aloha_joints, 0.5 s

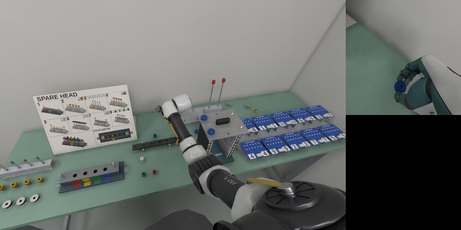R joints 31 9 68 2 -63 10, 610 -326 65, 0 1 -100, 98 -22 0, 20, tips 15 28 125, 24 64 126, 6 62 125, -10 40 59, -21 40 54. Torso joints 413. Base. Head -28 45. Camera 67 -42 713, 62 -33 -71, -47 -88 0
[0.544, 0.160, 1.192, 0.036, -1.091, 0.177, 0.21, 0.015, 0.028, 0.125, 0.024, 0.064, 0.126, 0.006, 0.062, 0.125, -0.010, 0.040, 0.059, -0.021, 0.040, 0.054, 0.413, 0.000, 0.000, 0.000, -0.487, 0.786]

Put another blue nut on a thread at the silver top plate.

[0.655, 0.311, 1.376, 0.414, -1.397, -0.200, 0.05, 0.017, 0.045, 0.120, 0.022, 0.055, 0.123, 0.006, 0.053, 0.122, -0.011, 0.042, 0.056, -0.022, 0.042, 0.051, 0.413, 0.000, 0.000, 0.000, -0.487, 0.787]
